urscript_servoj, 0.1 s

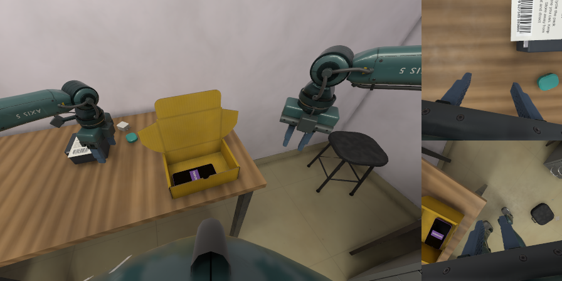R joints 120 48 -121 108 -74 76 -103, 441 -228 202, 1 0 -100, -42 -91 -1, 28. L joints 89 56 -99 88 -96 83 -56, 502 353 108, 0 10 -99, 100 1 0, 72. Torso joints 401. Base. Head 0 44. Camera 111 0 532, 72 0 -70, 0 -100 0
servoj([2.0862, 0.8441, -2.1172, 1.8848, -1.2951, 1.3296, -1.7902]) # right
rq_move(190) # right
servoj([1.5465, 0.9688, -1.7272, 1.5343, -1.6673, 1.4498, -0.9777]) # left
rq_move(89) # left
set_torso([0.401])
set_base([0.000, 0.000, 0.0000])
set_head([0.0003, 0.7684])

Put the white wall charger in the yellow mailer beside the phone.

servoj([2.0852, 0.8432, -2.1174, 1.8826, -1.2946, 1.3299, -1.7918]) # right
servoj([1.5461, 0.9679, -1.7272, 1.5334, -1.6674, 1.4494, -0.9777]) # left
set_base([-0.004, 0.033, -0.0745])
